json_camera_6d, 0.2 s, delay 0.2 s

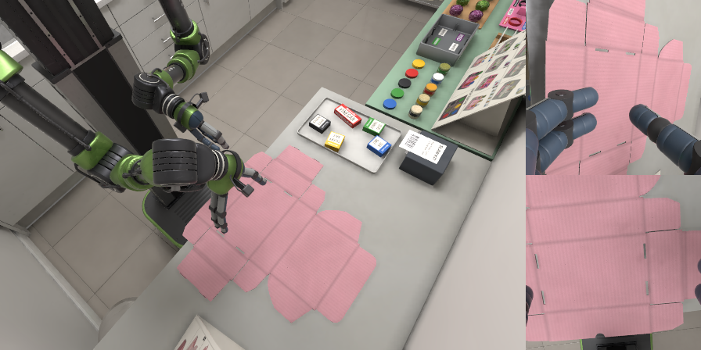R -50 65 695, 24 60 76, -64 69 -34, 126, tips 0 -75 146, 12 74 147, -12 74 147. L -119 -86 829, 65 57 50, 54 11 -83, 25, tips 0 22 145, 12 -20 147, -12 -20 147. Base. Camera 844, -9 -49 -87
{"right": {"position": [-0.050, 0.065, 0.695], "rotation": [0.728, 0.405, -0.553, -0.641, 0.688, -0.339], "gripper": 0.126, "thumb": [0.000, -0.075, 0.146], "index": [0.012, 0.074, 0.147], "middle": [-0.012, 0.074, 0.147]}, "left": {"position": [-0.119, -0.086, 0.829], "rotation": [0.530, -0.815, 0.235, 0.541, 0.112, -0.834], "gripper": 0.025, "thumb": [0.000, 0.022, 0.145], "index": [0.012, -0.020, 0.147], "middle": [-0.012, -0.020, 0.147]}, "base": [0.000, 0.000, 0.000]}

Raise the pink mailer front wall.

{"right": {"position": [-0.046, 0.086, 0.733], "rotation": [0.728, 0.405, -0.553, -0.641, 0.688, -0.339], "gripper": 0.126, "thumb": [0.000, -0.075, 0.146], "index": [0.012, 0.074, 0.147], "middle": [-0.012, 0.074, 0.147]}, "left": {"position": [-0.115, -0.065, 0.866], "rotation": [0.530, -0.815, 0.235, 0.541, 0.111, -0.833], "gripper": 0.025, "thumb": [0.000, 0.022, 0.145], "index": [0.012, -0.021, 0.146], "middle": [-0.012, -0.021, 0.146]}, "base": [0.000, 0.000, 0.000]}
